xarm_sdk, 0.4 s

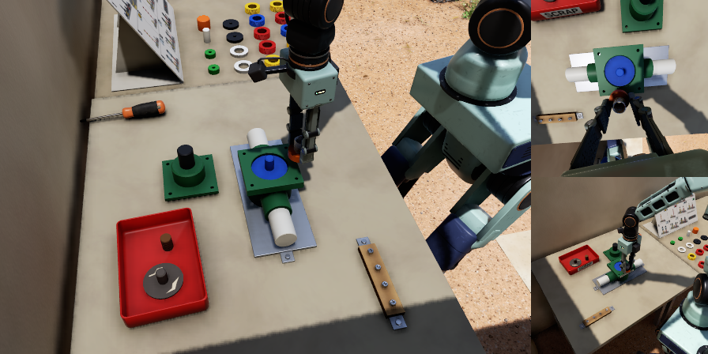R 415 -19 136, 0 0 -100, -3 -100 0, 40. Base. Camera 726 516 717, -27 -62 -74, -92 40 1
arm.set_servo_cartesian([415.3, -19.1, 135.8, -179.9, 0.0, -1.5])
arm.set_gripper_position(246)
base.move(0.0, 0.0, 0.0)

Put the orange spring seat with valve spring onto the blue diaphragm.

arm.set_servo_cartesian([468.6, -37.0, 140.3, -180.0, -0.2, -2.9])
arm.set_gripper_position(186)
base.move(0.1, 0.0, 0.0)
